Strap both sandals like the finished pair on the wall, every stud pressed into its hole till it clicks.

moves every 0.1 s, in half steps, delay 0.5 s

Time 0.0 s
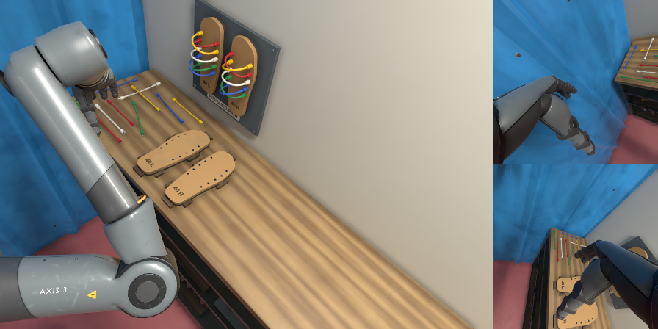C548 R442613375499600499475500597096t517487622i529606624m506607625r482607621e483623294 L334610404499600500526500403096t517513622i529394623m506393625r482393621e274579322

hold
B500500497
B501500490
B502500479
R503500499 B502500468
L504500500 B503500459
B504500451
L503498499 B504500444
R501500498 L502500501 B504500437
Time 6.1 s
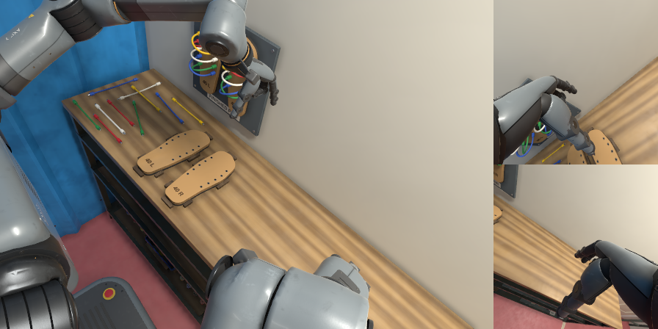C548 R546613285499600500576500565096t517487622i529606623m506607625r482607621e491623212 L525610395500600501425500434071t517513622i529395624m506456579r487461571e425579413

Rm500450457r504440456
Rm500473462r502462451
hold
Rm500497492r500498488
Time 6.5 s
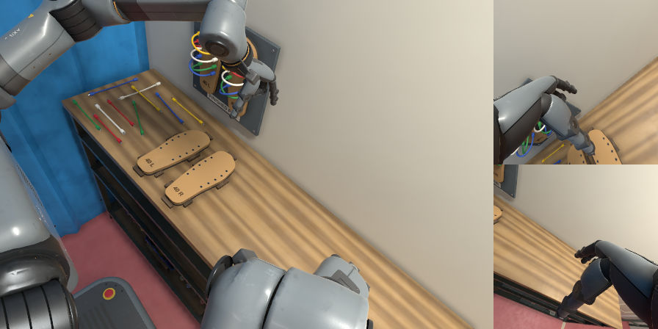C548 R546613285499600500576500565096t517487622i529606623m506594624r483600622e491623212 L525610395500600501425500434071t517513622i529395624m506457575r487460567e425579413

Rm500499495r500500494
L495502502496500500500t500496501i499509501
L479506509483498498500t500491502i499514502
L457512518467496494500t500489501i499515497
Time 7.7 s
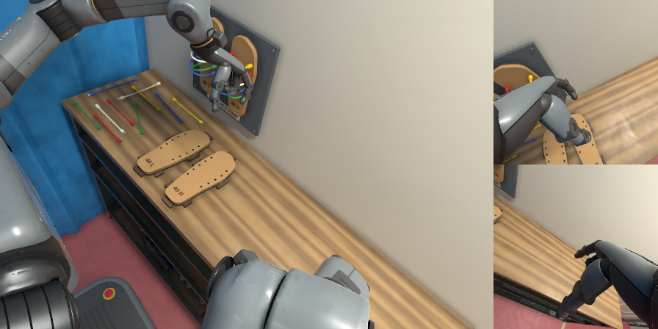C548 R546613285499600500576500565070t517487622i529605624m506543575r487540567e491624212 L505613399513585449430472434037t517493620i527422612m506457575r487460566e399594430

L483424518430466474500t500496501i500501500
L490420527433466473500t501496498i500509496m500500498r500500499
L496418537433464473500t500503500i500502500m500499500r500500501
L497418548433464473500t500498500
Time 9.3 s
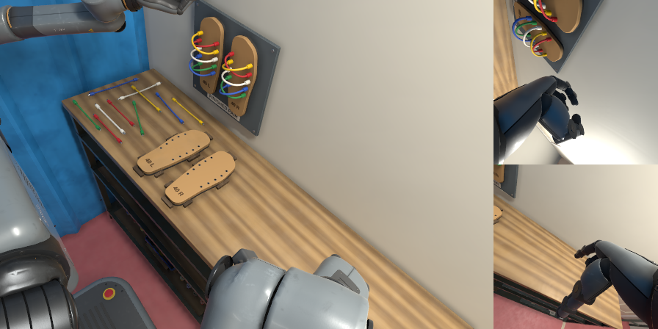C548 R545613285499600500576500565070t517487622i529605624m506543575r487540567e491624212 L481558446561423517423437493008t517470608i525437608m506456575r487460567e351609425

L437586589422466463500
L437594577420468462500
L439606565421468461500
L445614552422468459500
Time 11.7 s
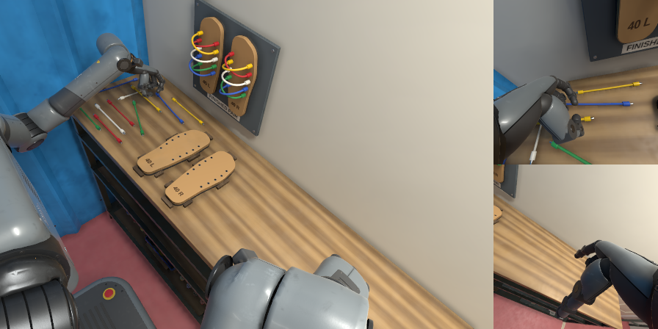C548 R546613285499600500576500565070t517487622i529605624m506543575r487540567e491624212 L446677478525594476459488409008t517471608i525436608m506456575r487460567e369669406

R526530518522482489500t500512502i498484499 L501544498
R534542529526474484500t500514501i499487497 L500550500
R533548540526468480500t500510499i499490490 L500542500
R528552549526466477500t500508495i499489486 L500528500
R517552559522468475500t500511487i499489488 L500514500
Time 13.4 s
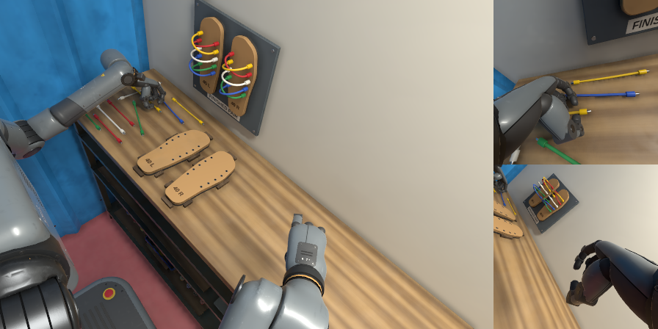C548 R553642326535582546506449586009t518527607i525562607m506544575r487540567e486653222 L446689478524594477459488409008t517471608i525436608m506456575r487460567e368672402

R471532573498488470500t500501500i500501500m500499500r500500499
R469530572496488469500m500500501
R469528572496490469500r500500501
R471528568497490471500r500500501e498540555
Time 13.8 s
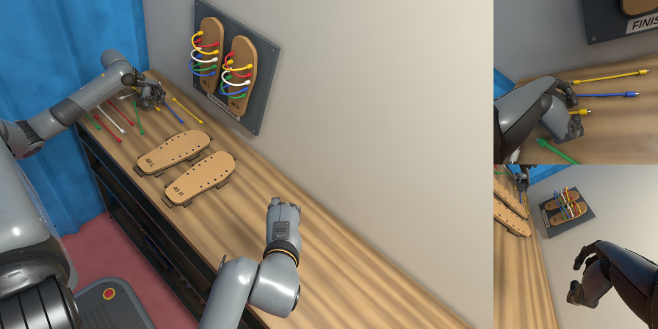C548 R548649342548572550484451586010t517527608i525563609m506544575r487540567e489657227 L446689478524594477459488409008t517471608i525436608m506456575r487460567e368672402

R471526564496492473500e495536552
R477518547497494480500e497524539
R486510531499496488500e499514524
R495506513499498493500e501506512
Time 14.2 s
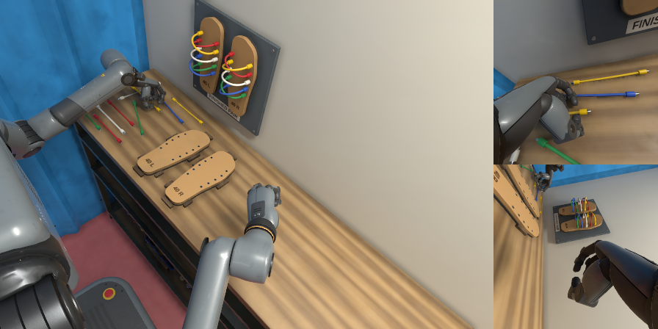C548 R542655359559561553466460585006t517530607i525562608m506543575r487540566e491664237 L446689478524594477459488409008t517471608i525436608m506456575r487460567e368672402

R498502504
hold
hold
hold
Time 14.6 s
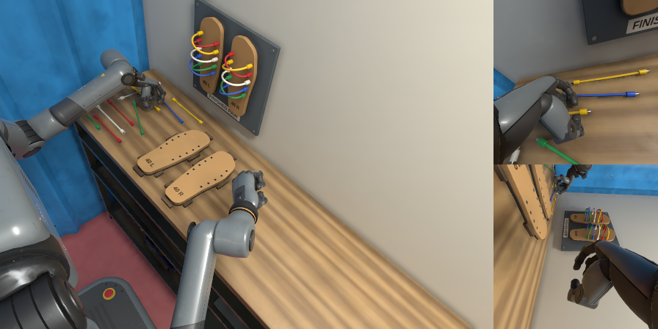C548 R536660371566551555455469584008t517529607i525564609m506544575r487540567e491670246 L446689478524594477459488409008t517471608i525436608m506456575r487460567e368671402

L499504502
L498508504
L498510504
L499510506
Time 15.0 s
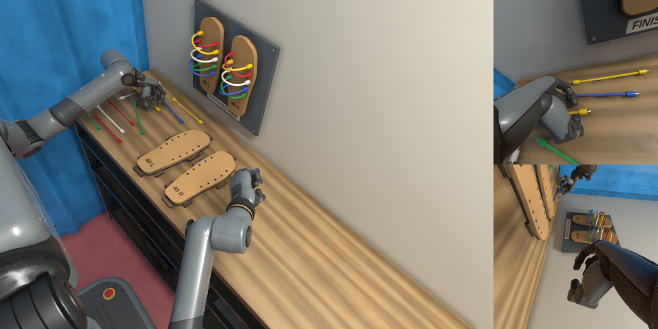C548 R536660373567550555454470583008t517529607i525564609m506544575r487540567e491670247 L446689478524594477459488410008t517471608i525436608m506456575r487460567e368672402

L499510506
L498510504499500497500
L499510502
L499512502500500500500
L500512500
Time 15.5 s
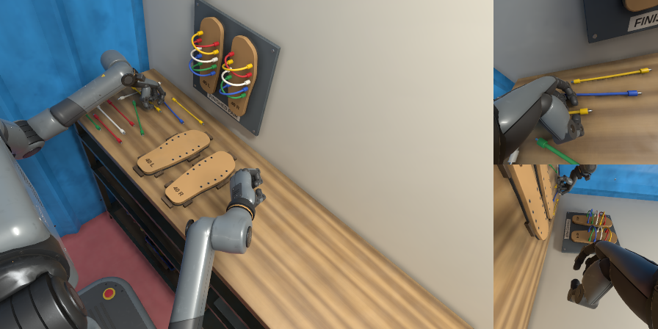C548 R536660373567550555454470583008t517529607i525564609m506544575r487540567e491670246 L446691479524594476459488410008t517471608i525436608m506456575r487460567e369672402

L500500500i500500501
hold
hold
hold
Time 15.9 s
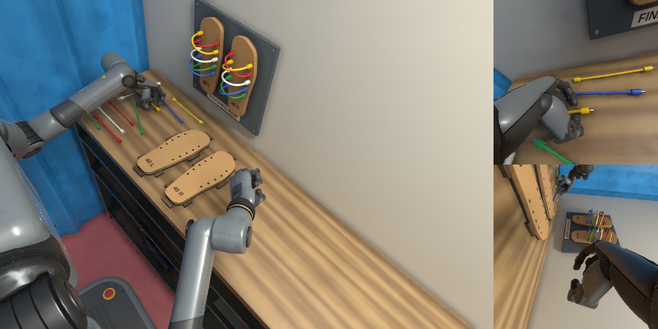C548 R536660373567550555454470583008t517529607i525564609m506544575r487540567e491670246 L445693479525594476459488410008t517471608i525436608m506456575r487460567e369672401

Li500499501
hold
hold
L498494499
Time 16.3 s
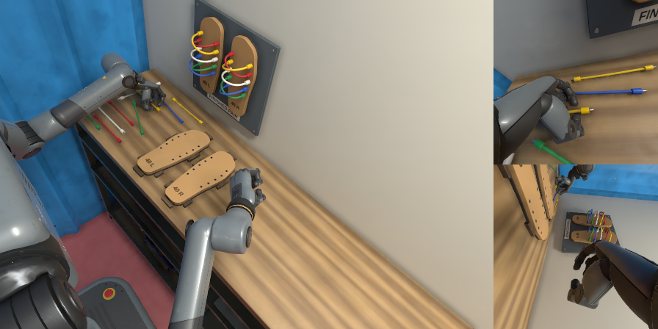C548 R536660373567550555454470583008t517529607i525564609m506544575r487540567e491670246 L445694480525594476459488410008t517471608i525437609m506456575r487460567e369672401

L499482497
L498462499
L496444500
L485450510
L472470524i500500499
L467504528499500502500
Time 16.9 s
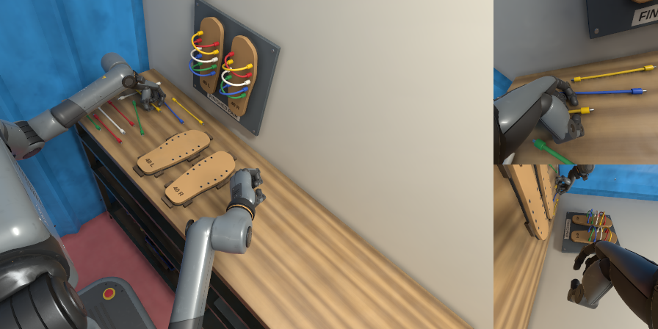C548 R536660373567550555454470583008t517529607i525564609m506544575r487540567e491670246 L445693479525594476459488410008t517471608i525436609m506456575r487460567e368672402

L473530526
L484538517
L494528506
L500516500
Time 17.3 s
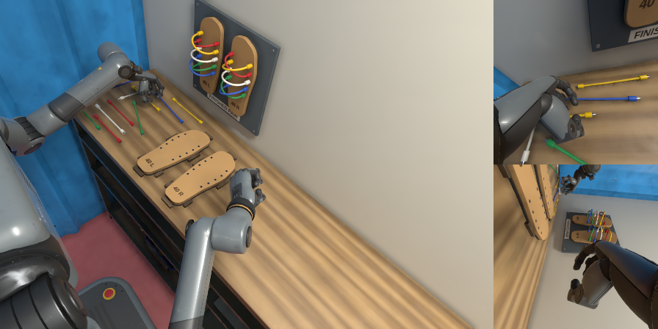C548 R536660372567550555454470583008t517529607i525564609m506544575r487540567e491670246 L443683481525594476459488410008t517471608i525436609m506456575r487460567e368669405

hold
hold
hold
L500502500
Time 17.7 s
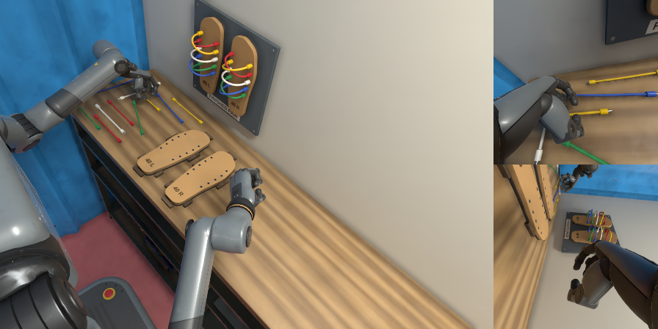C548 R536660373567550555454470583008t517529607i525564609m506544575r487540567e491670246 L438688485524594476459487410008t517471608i525436609m506456575r487460567e367669405

L500508500
L499512502
L501510503
L501510503
L501510503
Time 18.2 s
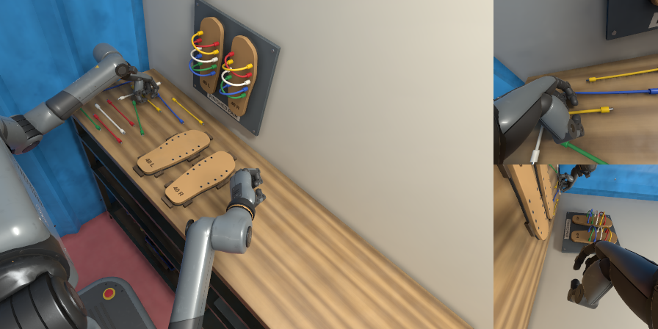C548 R536660373567550555454470583008t517529607i525564609m506544575r487540567e491670246 L438690485524594476459488410008t517471608i525436609m506456575r487460567e367669404

L499510502501500498500
L500510500
L498512499
L498514499i500500501
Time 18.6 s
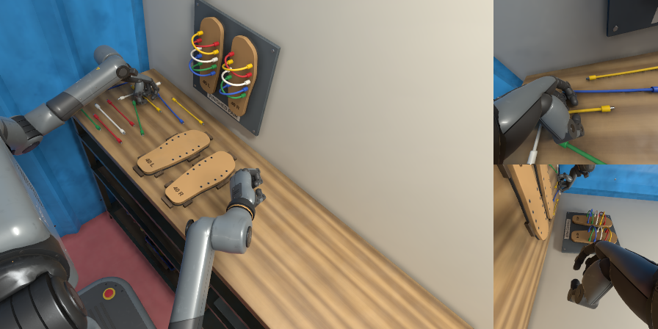C548 R536660373567550555454470583008t517529607i525564609m506544575r487540567e491670246 L438692486524594476459487410008t517471608i525436609m506456575r487460567e367670404

L498498499
L498498499
Li500500501
hold
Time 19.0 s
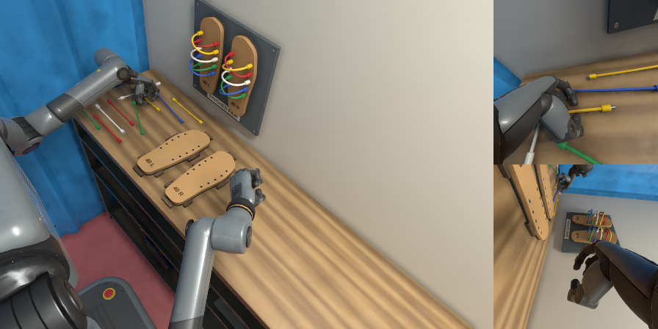C548 R536660372567550555454470583008t517529607i525564609m506544575r487540567e491670246 L438694486525594477459489410008t517471608i525437608m506456575r487460567e367670403

hold
hold
L500502500i500501500
L500504500t500496500i500505500
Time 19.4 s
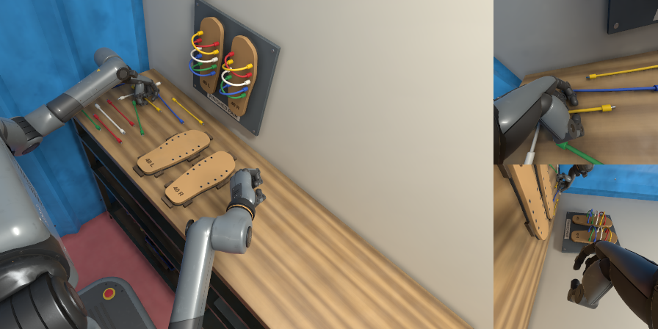C548 R536661373567550555454470583008t517529607i525564609m506544575r487540567e491670246 L438693486525594476459488410008t517471608i525437609m506456575r487460567e367670404

L500506500
Lt500496500i500505500
Li500505500
Lt500498500i500505500
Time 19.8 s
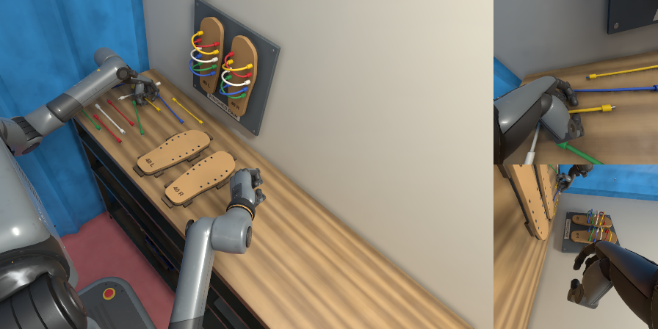C548 R536660372567550555454470583008t517529607i525564609m506544575r487540567e491670246 L438693486525594476459488410008t517471608i525437609m506456575r487460567e367670404

Lt500497500i500504500
Lt500497500i500504500
Lt500496500i500504500
Li500504500
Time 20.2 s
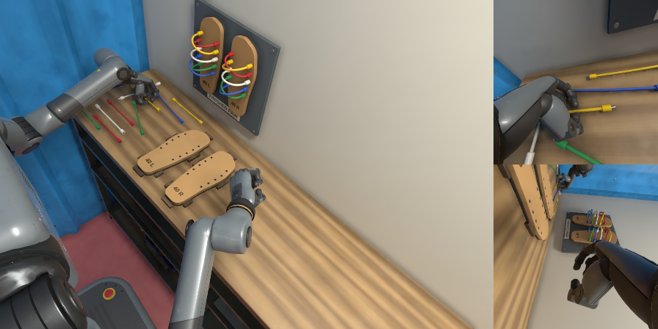C548 R536660372567550555454470583008t517529607i525564609m506544575r487540567e491670246 L438694486525594477459488410000t518467608i525443609m506456575r487460567e367670404

L500504500t499495500i499505499
Lt500494498i499505497m500500499r500500499
Lt502483491i499515489m500500497r500500497
L500500500t504474482i498523479
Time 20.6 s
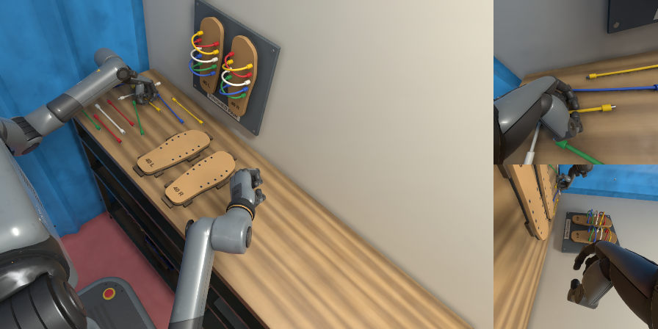C548 R536660372567550555454470583008t517529607i525564609m506544575r487540567e491670246 L438694486525594477459488410000t518465608i524448609m506456575r487460567e367670403

L500494500t505471480i498525477m500500497r500500497
L502486501t505472480m500500497r500500497
L500480500t504475483i498522481m500500497r500500497
L500474500t503479486i499519484m500500497r500500497
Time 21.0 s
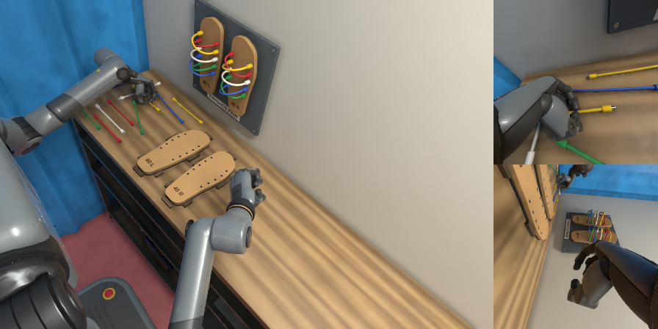C548 R536660372567550555454470583008t517529607i525564609m506544575r487540567e491670246 L438694486525594476459488410000t518464608i524449609m506456574r487460566e367670403

L500474500t502482490i499516488m500500497r500500497
L500484500t501486492i499513491m500500497
Lm500500497r500499497
Li499514490m500500497
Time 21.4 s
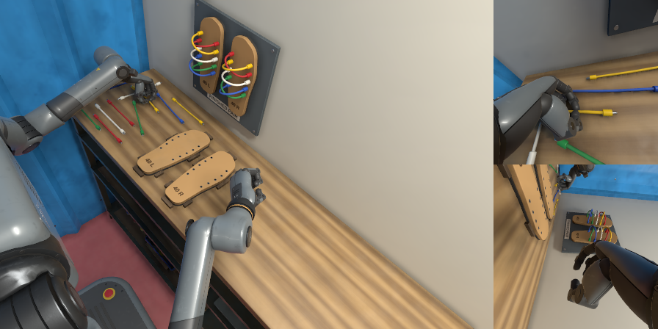C548 R536660373567550555454470583008t517529607i525564609m506544575r487540567e491670246 L438691486525594476459488410000t518463608i524449609m506456570r487459562e367670404

Lm500500497
Lm500499498r500499499
L501496498
L504488493r500499499
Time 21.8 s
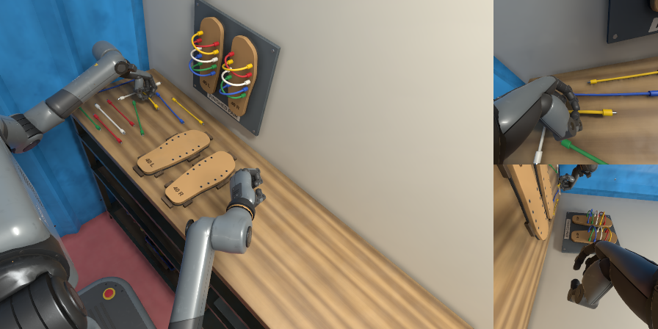C548 R536660373567550555454470583008t517529607i525564609m506544575r487540567e491670246 L438688486525594476459488410000t518463608i524449609m506456566r487459558e367669405

L509482482
L520480463
L529484445499502502500
L535498437t502485492
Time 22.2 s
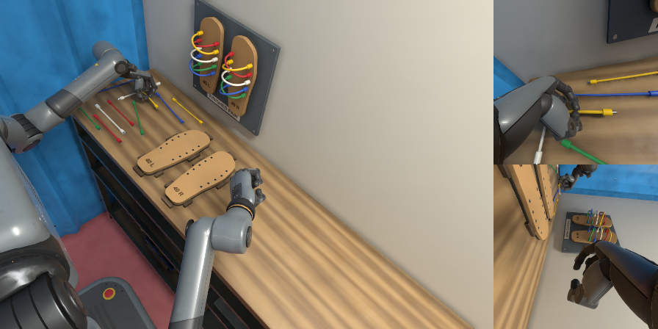C548 R536660373567550555454470583008t517529607i525564609m506544575r487540567e491670246 L438688486525594476459488410000t518463608i524449609m506455564r487458557e367669405

L537512443t503482489i499517487
L528524460t503479487i498519485
L516532479t503481488i499517486m500500499
L506536492t502485492i499514490r500499500
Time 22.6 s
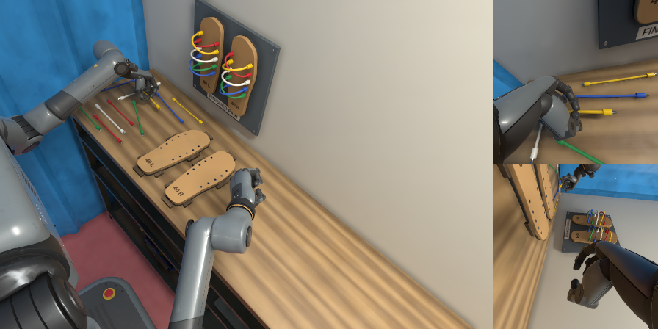C548 R536660373567550555454470583008t517529607i525564609m506544575r487540567e491670246 L442684479524594476459488410000t518463608i524449609m506455563r486457556e367670403

L501532498
L500522500
L500514500
Lm500500501
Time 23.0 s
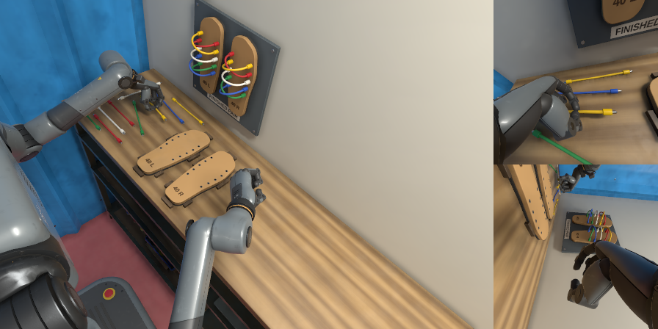C548 R536660372567550555454470583008t517529607i525564609m506544575r487540567e491670246 L448688469524594476458488410000t518463608i524449609m506455563r486457556e367674398

Lr500501500
Lt502484491i499515489
Lt503482489i499517487
Lr500500501
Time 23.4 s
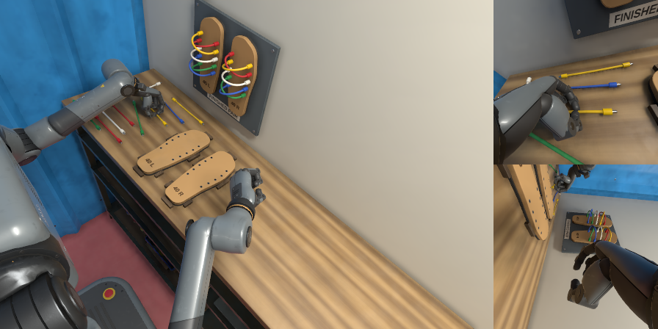C548 R536660373567550555454470583008t517529607i525564609m506544575r487540567e491670246 L448694469524594476458488410000t518463608i524449609m506455563r486456556e367675397

Lt501489493i499508492m500501503r500501503
Lt500501498i500495498m500502507r500501505
Lt499508501i501488500m500500508r500503507
Lt500509501i501487501m500500506r500502508
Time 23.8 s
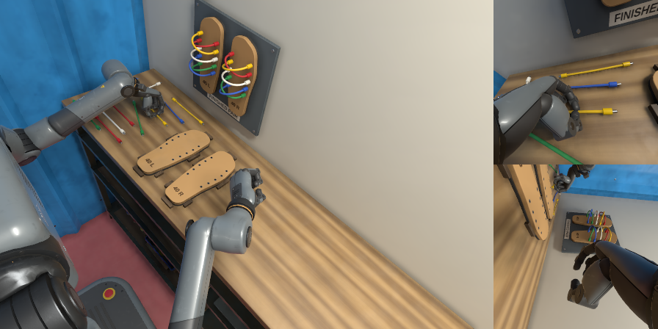C548 R536660372567550555454470583008t517529607i525564609m506544575r487540567e491670246 L448694469524594476458488410000t518463608i524449609m506455563r486457556e367675397

Lt500508501i501489501m500500505r500500508
L500502500i501492501r500499506
Lt500501500m500500502r500499504
hold
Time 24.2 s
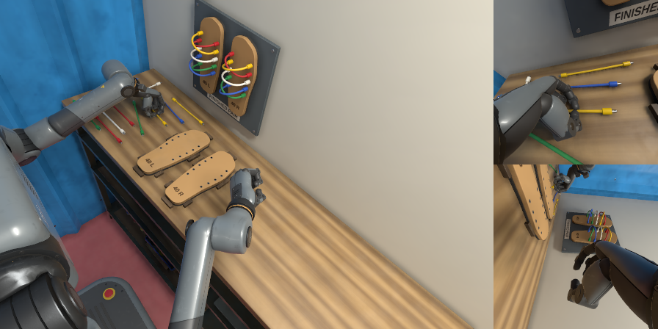C548 R536660373567550555454470583008t517529607i525564609m506544575r487540567e491670246 L448694469524594476458488410000t517464607i525444608m506457570r487459561e367675397

Lt500499500i500499501
Lr500500499
Li500500501
L500500500i500501501r500500498
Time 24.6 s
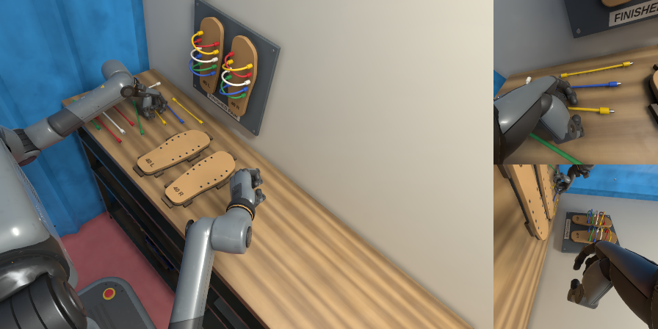C548 R536660372567550555454470583008t517529607i525564609m506544575r487540567e491670246 L448694469524594476458488410010t517472608i526434608m506457574r487460569e367675397

L500492500i500501501
L502476496500502500500i500502501r500500498
L508452489500504500500i500502500
L514442478500506500500
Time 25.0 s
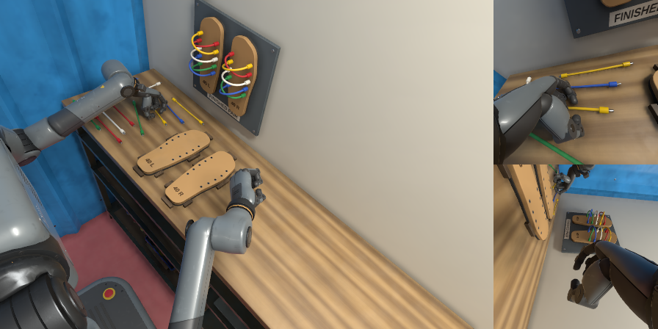C548 R536660372567550555454470583008t517529607i525564609m506544575r487540567e491670246 L448693469524594476458488410010t517471608i526434609m506456575r487459569e367675397

L523456469500510500500i500501499
L528486469500510500500
L524518476500508500500
L515538485500506500500
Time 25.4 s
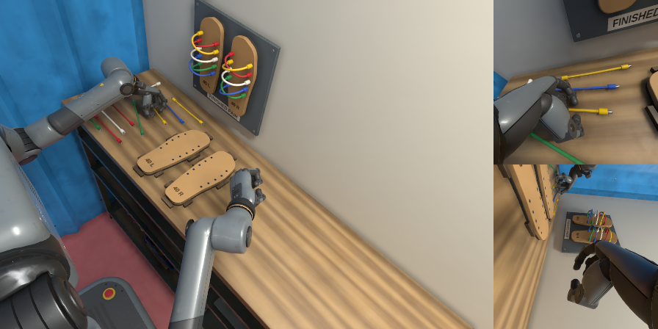C548 R536660373567550555454470583008t517529607i525564609m506544575r487540567e491670246 L449688468524594476457488411008t517471608i526435610m506456575r487459567e367674398

L506536494
L501524498
hold
hold
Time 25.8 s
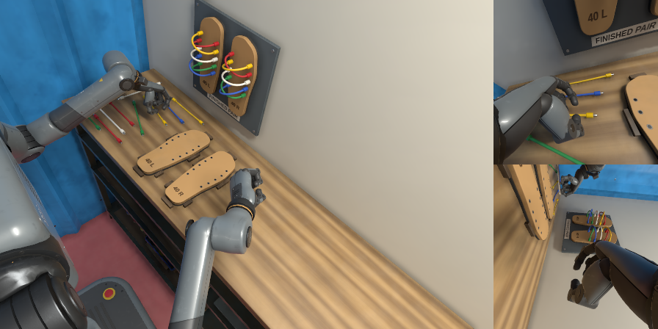C548 R536660372567550555454470583008t517529607i525564609m506544575r487540567e491670246 L454684462522594475451488413008t517471608i525436609m506456575r487459567e369674399

hold
L500500500
L501504503500504500500
L501508507500508500500
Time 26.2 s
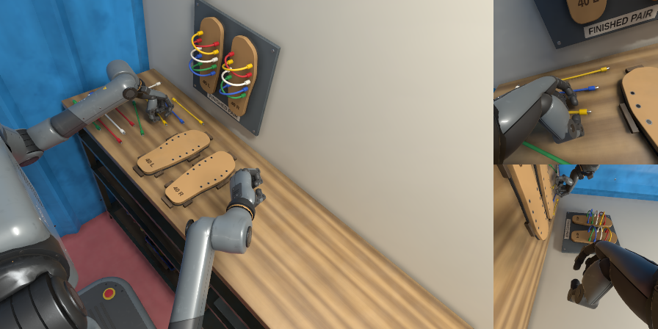C548 R536660373567550555454470583008t517529607i525564609m506544575r487540567e491670246 L455690461522594474450488414008t517471608i525436609m506456575r487459567e369675397

L502508510500510500500
L500508509500510500500
L501508507500510500500
L502508505501508498500
L501510503
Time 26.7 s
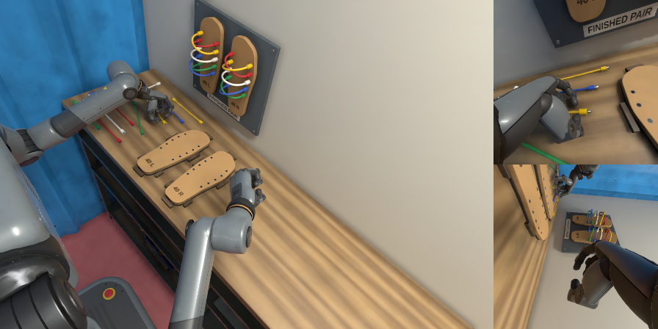C548 R536660372567550555454470583008t517529607i525564609m506544575r487540567e491670246 L455691462521594474448488416008t517471608i525436609m506456575r487459567e369675397

L500510500
L500510500
L498514499499500502500
L498498499499500502500
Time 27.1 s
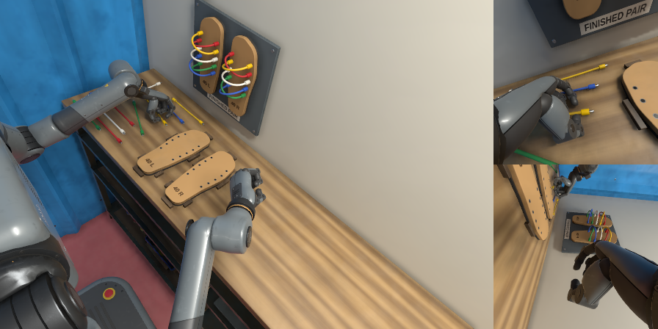C548 R536660373567550555454470583008t517529607i525564609m506544575r487540567e491670246 L455693463519594472442488420008t517471608i525436609m506456575r487459567e369674399

L498498499
Li500500501
hold
hold
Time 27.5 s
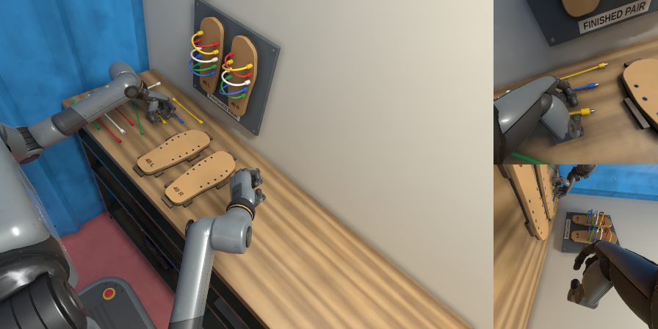C548 R536660372567550555454470583008t517529607i525564609m506544575r487540567e491670246 L455694464520594473441489420008t517471608i525437608m506456575r487459567e369674398

hold
L499504497t500496500i500505500
L498504495
Lt500496500i500505500
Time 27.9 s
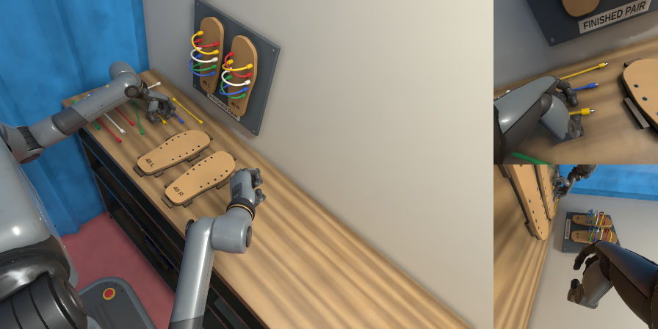C548 R536660372567550555454470583008t517529607i525564609m506544575r487540567e491670246 L455694464519594472441488420008t517471608i525437609m506456575r487459567e369674399

L498504499t500497500i500505500
Li500505500
Lt500497500i500505500
Lt500497500i500505500
Lt500496500i500505500
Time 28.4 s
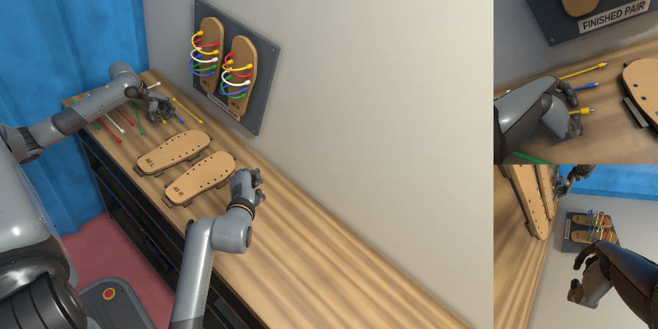C548 R536660372567550555454470583008t517529607i525564609m506544575r487540567e491670246 L455694463520594472441489420003t517468608i525441609m506456575r487459567e368674398

Li500505499
Lt500495498i499505497
Lt502483491i499515489m500500497r500500497
Lt504474483i498522480
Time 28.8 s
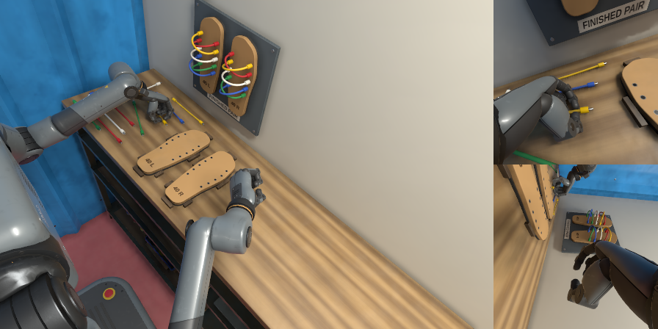C548 R536660372567550555454470583008t517529607i525564609m506544575r487540567e491670246 L455694463520594472441489420000t518465608i525446609m506456575r487459567e368674398

L500498500t505472481i498524478m500500497r500500497
L500492500m500500497r500500497
L500484500t504474483i498523480m500500497r500500497
L500480500t503478486i499520484m500500497r500500497
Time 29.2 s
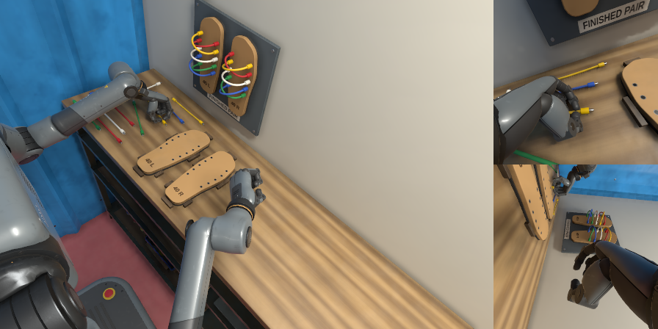C548 R536660372567550555454470583008t517529607i525564609m506544575r487540567e491670246 L455694463519594472441488420000t518464608i524449609m506456575r487459567e368674398

L500476500t502481489i499517487m500500497r500500497
L500474500t501485492i499514491m500500497
Lt501486493i499513492m500500497r500499497
L500494500i499513491m500500497
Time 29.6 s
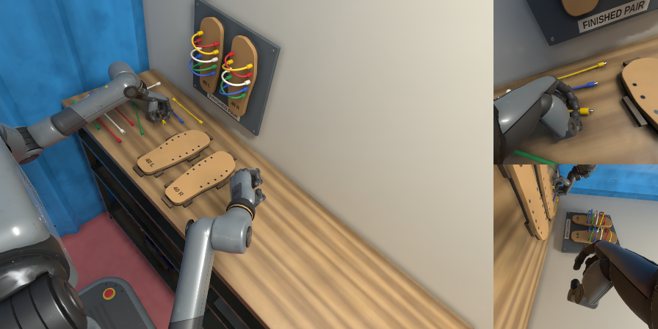C548 R536660373567550555454470583008t517529607i525564609m506544575r487540567e491670246 L455693463519594472442488420000t519463607i524449608m506456570r487459562e368674399

Lr500499498
Lm500499498r500499499
Lr500499499
L503494495502504501500
